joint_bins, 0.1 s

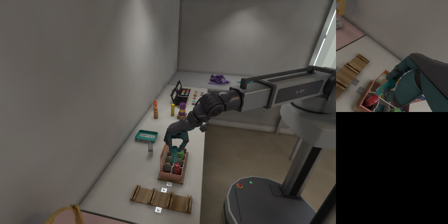R joints -32 87 104 -22 -53 43, 664 333 942, 4 7 -100, 100 -4 3, 18, tips 15 30 121, 24 62 123, 7 64 122, -8 30 74, -18 31 66. Torso joints 670. Base. Camera 602 888 1391, 15 -88 -46, -98 -18 2

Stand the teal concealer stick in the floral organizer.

131 124 121 129 133 126 43 128 128 128 128 128 128 128 128 128 128 128 128 128 128 128 128 128 128 128
